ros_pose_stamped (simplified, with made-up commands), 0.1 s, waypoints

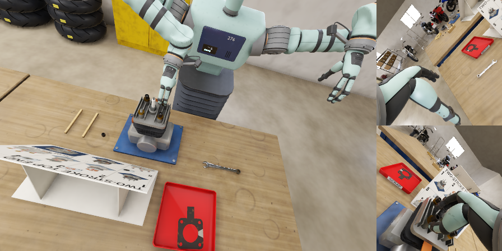R 453 -166 229, 16 -3 -99, 97 -17 16, 23, tips 12 22 105, 20 56 105, 5 57 105. L 392 330 396, 0 0 -100, -100 0 0, 81, tips 13 10 103, 18 -89 104, 3 -90 105. Base. Camera 871 -115 665, -60 8 -79, -14 97 20
right_pose: {position: {x: 0.4526, y: -0.1663, z: 0.2288}, orientation: {x: 0.762, y: 0.642, z: 0.051, w: 0.061}}
right_gripper: {position: 0.0225}
right_thumb: {thumb_x: 0.0123, thumb_y: 0.0216, thumb_z: 0.1049}
right_index: {index_x: 0.0202, index_y: 0.0563, index_z: 0.1054}
right_middle: {middle_x: 0.0051, middle_y: 0.0572, middle_z: 0.1051}
left_pose: {position: {x: 0.3917, y: 0.3304, z: 0.3962}, orientation: {x: 0.707, y: -0.707, z: -0.001, w: 0.002}}
left_gripper: {position: 0.0806}
left_thumb: {thumb_x: 0.0127, thumb_y: 0.0103, thumb_z: 0.1033}
left_index: {index_x: 0.0178, index_y: -0.0890, index_z: 0.1043}
left_middle: {middle_x: 0.0034, middle_y: -0.0895, middle_z: 0.1052}
base: {forward: 0.0000, left: 0.0000, turn_left: 0.000}

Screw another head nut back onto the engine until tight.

right_pose: {position: {x: 0.4530, y: -0.1678, z: 0.2282}, orientation: {x: 0.764, y: 0.641, z: 0.052, w: 0.059}}
right_gripper: {position: 0.0198}
right_thumb: {thumb_x: 0.0123, thumb_y: 0.0252, thumb_z: 0.1050}
right_index: {index_x: 0.0203, index_y: 0.0538, index_z: 0.1054}
right_middle: {middle_x: 0.0051, middle_y: 0.0546, middle_z: 0.1051}
left_pose: {position: {x: 0.3915, y: 0.3292, z: 0.3966}, orientation: {x: 0.707, y: -0.707, z: -0.001, w: 0.000}}
base: {forward: 0.0005, left: 0.0001, turn_left: 0.000}
